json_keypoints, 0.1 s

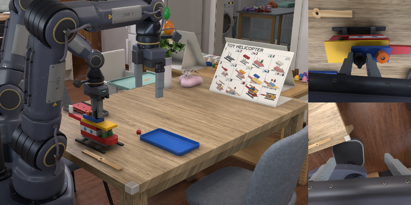R 385 -203 357, 0 0 -100, 0 -100 0, 110. L 402 250 130, 0 0 -100, -19 98 0, 28. Base. Camera -161 -1186 693, 47 82 -32, 87 -50 0
{"right": {"points": [385.5, -202.9, 476.8, 385.2, -138.0, 356.7, 385.3, -268.0, 356.8]}, "left": {"points": [401.5, 250.3, 249.8, 397.2, 273.5, 129.8, 406.5, 226.8, 129.9]}, "base": [0.0, 0.0, 0.000]}

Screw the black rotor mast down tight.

{"right": {"points": [385.4, -203.0, 476.6, 385.3, -138.1, 356.5, 385.3, -268.1, 356.6]}, "left": {"points": [401.4, 250.2, 250.1, 396.0, 277.4, 130.1, 407.1, 222.7, 130.2]}, "base": [-0.1, -0.1, 0.000]}
